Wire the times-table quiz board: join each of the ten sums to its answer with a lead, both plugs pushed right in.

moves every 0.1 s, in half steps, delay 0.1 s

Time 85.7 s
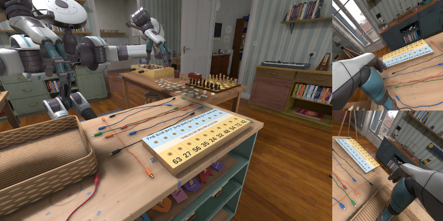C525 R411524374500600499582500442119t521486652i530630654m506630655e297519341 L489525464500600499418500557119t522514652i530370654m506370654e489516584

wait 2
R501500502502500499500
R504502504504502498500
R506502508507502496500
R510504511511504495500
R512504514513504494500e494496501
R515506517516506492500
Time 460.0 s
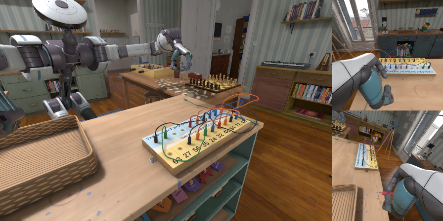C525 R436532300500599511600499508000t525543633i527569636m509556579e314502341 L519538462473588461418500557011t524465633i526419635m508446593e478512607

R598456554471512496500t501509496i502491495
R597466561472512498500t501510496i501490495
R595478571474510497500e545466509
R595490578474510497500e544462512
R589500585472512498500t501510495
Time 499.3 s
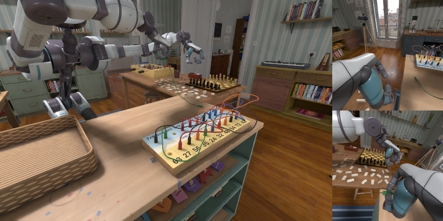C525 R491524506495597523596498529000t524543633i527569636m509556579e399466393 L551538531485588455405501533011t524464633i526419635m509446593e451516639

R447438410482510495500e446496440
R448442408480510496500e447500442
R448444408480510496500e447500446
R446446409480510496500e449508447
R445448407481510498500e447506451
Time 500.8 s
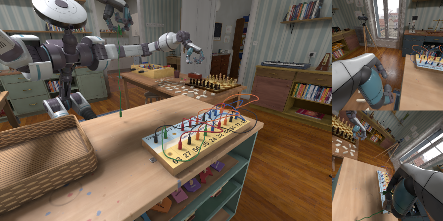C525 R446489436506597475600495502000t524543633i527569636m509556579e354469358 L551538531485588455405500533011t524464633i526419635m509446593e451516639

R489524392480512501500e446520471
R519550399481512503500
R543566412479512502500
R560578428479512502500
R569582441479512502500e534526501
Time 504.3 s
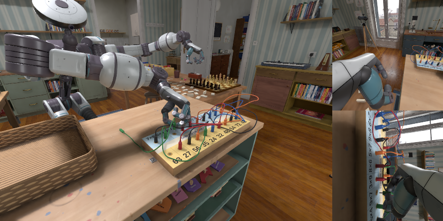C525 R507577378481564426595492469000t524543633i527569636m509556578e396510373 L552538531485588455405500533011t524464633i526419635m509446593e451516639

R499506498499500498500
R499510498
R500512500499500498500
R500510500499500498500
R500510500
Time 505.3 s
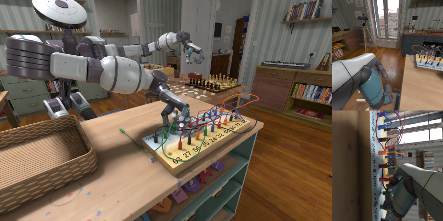C525 R507580378482564425595490469000t524543633i528569636m509556578e396513373 L552538531485588455405500533011t524464633i526419635m509446593e451516639

R500500500t502510495i502489494
R499500498
hold
hold
hold
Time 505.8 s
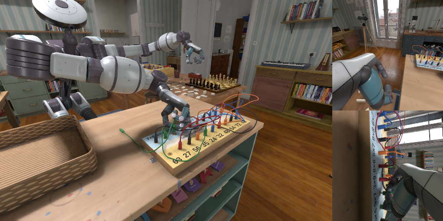C525 R507580378482564425595490469000t524543633i528569636m509556578e396512373 L552538531485588455405500533011t524464633i526419635m509446593e451516639

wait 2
R499508498
R499514498
R499518498
R499520498
R499518498
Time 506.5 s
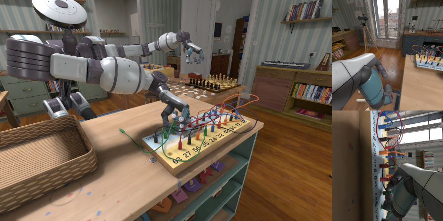C525 R507581378483564425595490469000t524544633i528569636m509556578e396514373 L551538531485588455405501533011t524464633i526419635m509446593e451516639

hold
hold
R499512498
hold
hold
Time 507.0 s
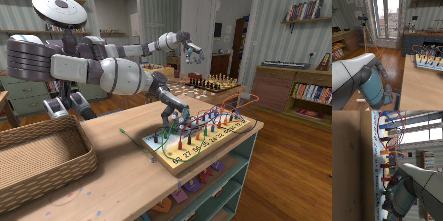C525 R507582378483564425595490469000t524544633i528569636m509556578e396514373 L551538531485588455405501533011t524464633i526419635m509446593e451516639

R499508498t502510496
R499502498t502507498i501493496m500499504
R497496495t501501499i500501498m500498509
R495490494t501497500i499506499m500501510
R495484494t500496500i499507499m500500511
R497480495i498507500
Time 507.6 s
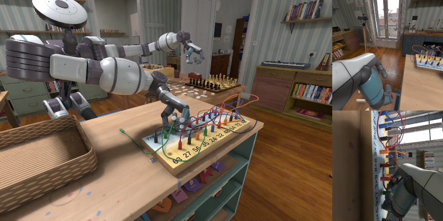C525 R507581377482564425595490469001t525542633i528573635m509555587e395513372 L552538531485588455405500533011t524464633i526419635m509446593e451516639

R498486496i499503500
hold
Ri500499500
hold
Rt500501500
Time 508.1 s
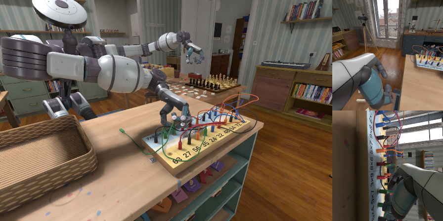C525 R506578376482564425595490469006t524540633i526577635m509555593e395512371 L552538531485588455405500533011t524464633i526419635m509446593e451516639

hold
Rt500504500i500497500
R500502500t500504500i501495500
Rt500504500
Rt500503500i501495500
Rt500503500i500495500
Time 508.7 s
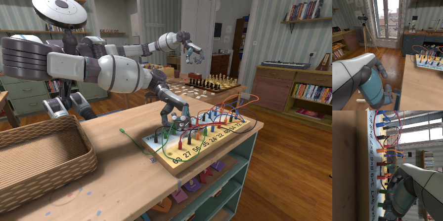C525 R506579376482564425595490469000t524544633i527572635m509555593e395512371 L552538531485588455405500533011t524464633i526419635m509446593e451516639

Rt500498500i499500500
Rt501503498i501497498m500500498
Rt501508495i501493495m500499496
Rt501512494i502489494
Rm500500496
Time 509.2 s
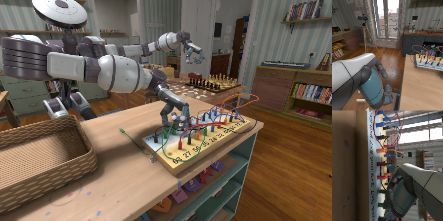C525 R506579376482564425595490469000t524545632i527570634m509554590e395512371 L552538531485588455405500533011t524464633i526419635m509446593e451516639

Rt501513494i502488494m500500496
R500502500t502513494m500500496
R500504500m500500496
R500508500m500500496
R500514500t502513493i502487493m500500496
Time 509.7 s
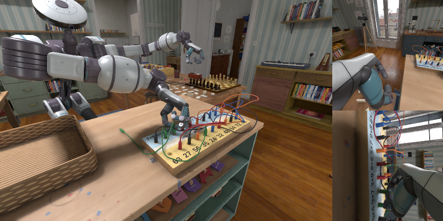C525 R506579376482564425595490469000t524546633i527570635m509554584e395512371 L551538531485588455405501533011t524464633i526419635m509446593e451516639

R500524500i503487493m500500496e504506503
R499532498m500501497
R499538498m500501498
R499540498
hold
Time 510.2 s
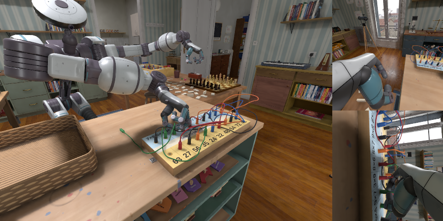C525 R507581376483564425594489469000t521546632i530570634m509555579e395514372 L551538531485588455405501533011t524464633i526419635m509446593e451516639

hold
hold
hold
hold
R496522497t505511495i500488494 L495506480500506500500
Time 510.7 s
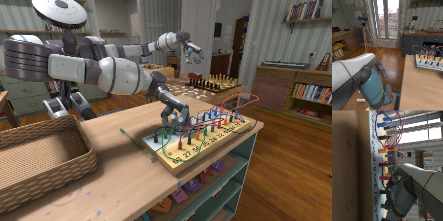C525 R507581377483564425594489469000t521546632i530570634m509555579e395514372 L551538531485588455405501533011t524464633i526419635m509446593e451516639

R498516496t504503498i499495497m500499505 L483508461498512501500
R498508496t503493501i498506500m500498510 L471512441499520503500
R498502496t503490502i499511501m500500508 L460512428499526503500
Rt503490503i497512503m500501508 L448516408499532503500
R500496500t501494501i497509502m500501506 L437518391496538502500
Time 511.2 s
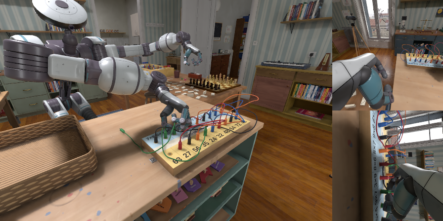C525 R507581376482564425595490469009t524537634i528579635m509554589e395514371 L543540516476587458413500549011t524464633i526419635m509446593e456515635

R503482510t501498500i498503501 L431518383496542504500
R505464520t500500499i500499499e510476511 L430518381496542504500e554486447
R504438522e504464507 L430518381496542504500e559484439
R502416517502500499500i500499500e496452502 L429518379496544504500e557486430
R487392500512502496500e473444482 L427520380498544505500e560496419
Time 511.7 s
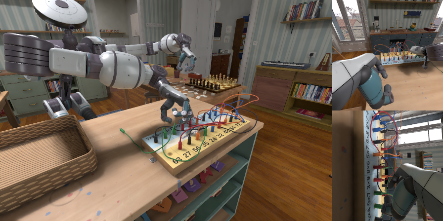C525 R507570380483564425595490469012t524535633i526581635m509554593e396507372 L524545487460585467436500577011t524464633i526419635m509446593e469513621

R468380480521504494500e446442462 L428520377498542505500e565496410
R433392455538508490500e402460428 L428520377498542505500e563498402
R403418434551510486500e366484406 L425518376498542505500e559500397
R380446419558510482500e335508397 L425518376498542505500e557506389
R373460415559510480500e321522405 L427518375498544505500e556508374
